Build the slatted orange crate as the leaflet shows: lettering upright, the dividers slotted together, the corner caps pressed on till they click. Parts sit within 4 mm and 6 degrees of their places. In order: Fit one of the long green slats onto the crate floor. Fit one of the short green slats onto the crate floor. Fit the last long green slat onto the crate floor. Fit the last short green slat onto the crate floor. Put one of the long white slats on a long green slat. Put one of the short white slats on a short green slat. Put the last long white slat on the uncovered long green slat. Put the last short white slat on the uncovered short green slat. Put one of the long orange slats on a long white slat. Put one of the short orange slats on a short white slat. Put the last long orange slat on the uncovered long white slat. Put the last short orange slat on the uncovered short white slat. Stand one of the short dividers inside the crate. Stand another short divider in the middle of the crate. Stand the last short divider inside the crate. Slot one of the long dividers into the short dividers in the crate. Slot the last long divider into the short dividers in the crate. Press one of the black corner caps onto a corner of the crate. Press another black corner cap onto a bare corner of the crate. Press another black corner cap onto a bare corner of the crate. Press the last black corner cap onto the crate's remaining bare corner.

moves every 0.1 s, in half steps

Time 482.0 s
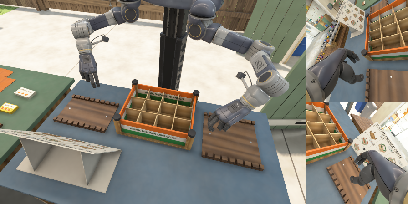C547 R431638413500600500528500404047t515516625i524578625m506578625r490540566l478539559e396612507 L571639349499600500596501528048t515485624i524422625m506422625r490460566l479461560e623600424

L530490500
L508494502
L499498503
hold
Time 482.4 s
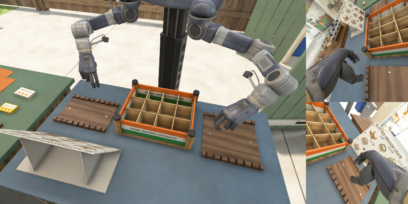C547 R430638413500600500528500404047t515516625i524578625m506578625r490540566l478539559e396612507 L575638349500600500596500528048t515485624i524422625m506422625r490460566l479461560e623600425

hold
hold
L497498504
hold
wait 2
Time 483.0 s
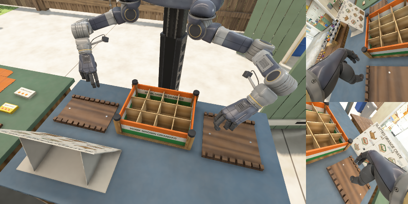C547 R431638413500600500528500404047t515516625i524578625m506578625r490540566l478539559e396612507 L574638349500600500596500528048t515485624i524422625m506422625r490460566l479461560e623600425

hold
hold
hold
hold
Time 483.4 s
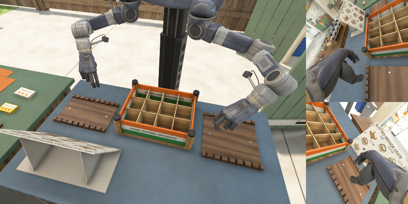C547 R431638413500600500528500404047t515516625i524578625m506578625r490540566l478539559e396612507 L574638349500600500596500528048t515485624i524422625m506422625r490460566l479461560e623600425

hold
hold
hold
hold
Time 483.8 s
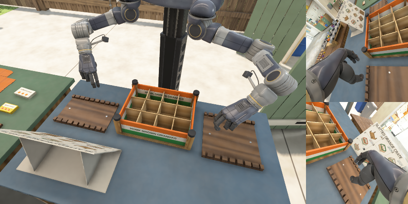C547 R431638413500600500528500404047t515516625i524578625m506578625r490540566l478539559e396612507 L574638349500600500596500528048t515485624i524422625m506422625r490460566l479461560e623600425

done
